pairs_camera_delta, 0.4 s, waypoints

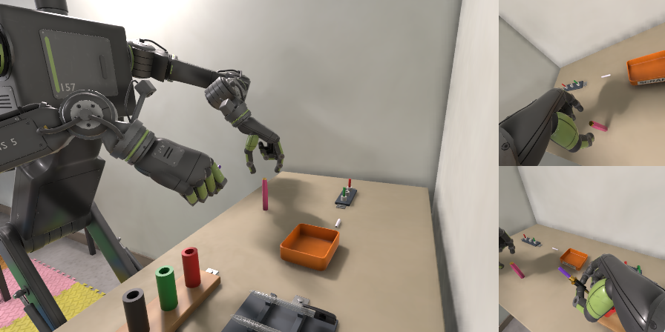R -78 49 514, 23 65 73, 93 6 -35, 0, tips 20 35 106, 19 54 108, 6 45 63, -10 43 56, -22 42 51. L 42 6 744, 4 96 27, -100 4 0, 30, tips 15 -15 124, 15 -78 125, 6 -43 75, -10 -40 67, -22 -39 59. Base. Camera 1087, -4 -96 -27

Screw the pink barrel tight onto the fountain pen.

R: position x=+0 y=+0 z=+0 rotation rx=+0.1 ry=+0.0 rz=+0.0 grip=-1 thumb thumb_x=+0 thumb_y=+9 thumb_z=-5 index index_x=+2 index_y=-9 index_z=-5 ring ring_x=+0 ring_y=+0 ring_z=+0 little little_x=+0 little_y=+0 little_z=+0 | L: position x=-1 y=+11 z=+1 rotation rx=-0.1 ry=-1.2 rz=-0.3 grip=-9 thumb thumb_x=+0 thumb_y=-4 thumb_z=+0 index index_x=+0 index_y=+4 index_z=+0 middle middle_x=+0 middle_y=+0 middle_z=-1 ring ring_x=+0 ring_y=+0 ring_z=-1 little little_x=+0 little_y=+0 little_z=+0 | base forward=+0 left=+0 turn_left=+0.0
